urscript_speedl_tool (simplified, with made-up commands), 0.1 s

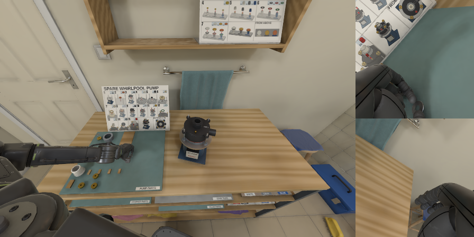R 478 230 147, 0 100 0, 31 0 95, 81, tips 13 -10 103, 18 89 104, 3 90 105, -11 90 102, -24 88 86. L -266 606 359, -1 100 0, -14 0 -99, 6, tips 15 -25 91, 15 -51 91, 6 -37 54, -8 -35 49, -18 -34 44. Base. Head 18 42. Camera 613, 0 67 74, 100 0 0

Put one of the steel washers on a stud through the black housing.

right: speedl(in_tool([0.000, 0.000, 0.000, 0.00, 0.00, 0.00]), a=5)
right: rq_move(0)
right: set_thumb([0.000, 0.000, 0.000])
right: set_index([0.000, 0.000, 0.000])
right: set_middle([0.000, 0.000, 0.000])
right: set_ring([0.000, 0.000, 0.000])
right: set_little([0.000, 0.000, 0.000])
left: speedl(in_tool([0.017, -0.013, -0.104, 0.00, 0.00, 0.00]), a=5)
left: rq_move(255)
left: set_thumb([0.000, 0.000, 0.000])
left: set_index([0.000, 0.000, 0.000])
left: set_middle([0.000, 0.000, 0.000])
left: set_ring([0.000, 0.000, 0.000])
left: set_little([0.000, 0.000, 0.000])
set_base([0.000, 0.000, 0.00])
set_head([0.00, 0.00])
